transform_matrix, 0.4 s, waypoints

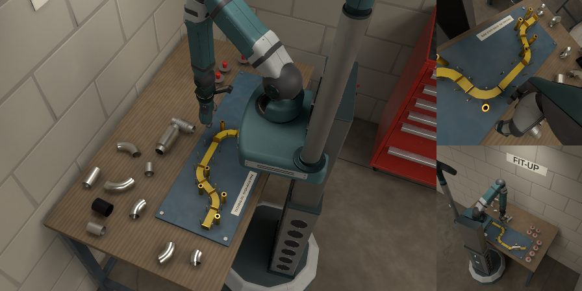R 314 -148 970, -6 -60 -80, 8 79 -60, 27, tips 15 18 124, 15 75 125, 6 44 74. Base. Camera 14 849 2162, 16 -58 -80, -96 -27 0
matrix: -0.995 0.083 -0.056 0.314 0.100 0.793 -0.601 -0.148 -0.005 -0.603 -0.798 0.970; gripper: 0.027; thumb: 0.015 0.018 0.124; index: 0.015 0.075 0.125; middle: 0.006 0.044 0.074
base: 0.000 0.000 0.000

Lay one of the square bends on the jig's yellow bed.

matrix: -0.932 -0.289 0.220 0.405 -0.363 0.744 -0.561 -0.018 -0.001 -0.602 -0.798 0.969; index: 0.015 0.076 0.125; middle: 0.006 0.043 0.075
